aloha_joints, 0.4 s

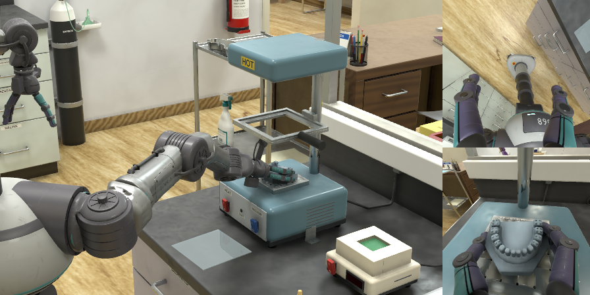R joints 103 13 0 45 -112 -24 -153, 580 -369 127, 75 -54 -37, -56 -82 6, 62, tips 0 -38 96, 8 33 97, -8 38 97. L joints 145 23 65 85 139 96 -37, 306 93 312, 0 0 -100, 0 -100 0, 83, tips 0 50 96, 8 -49 97, -8 -49 97. Torso joints 357. Camera -948 -613 806, 90 22 -37, 24 -97 -1
[2.529, 0.400, 1.127, 1.480, 2.421, 1.680, -0.647, 1.00, 0.000, 0.050, 0.096, 0.008, -0.049, 0.097, -0.008, -0.049, 0.097, 1.798, 0.223, -0.004, 0.785, -1.960, -0.425, -2.670, 0.75, 0.000, -0.038, 0.096, 0.008, 0.033, 0.097, -0.008, 0.038, 0.097, 0.357]

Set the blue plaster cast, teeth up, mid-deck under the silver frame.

[2.529, 0.400, 1.127, 1.480, 2.421, 1.680, -0.647, 1.00, 0.000, 0.050, 0.096, 0.008, -0.049, 0.097, -0.008, -0.049, 0.097, 1.803, 0.223, -0.003, 0.785, -1.951, -0.423, -2.680, 0.77, 0.000, -0.039, 0.096, 0.008, 0.034, 0.097, -0.008, 0.039, 0.097, 0.357]
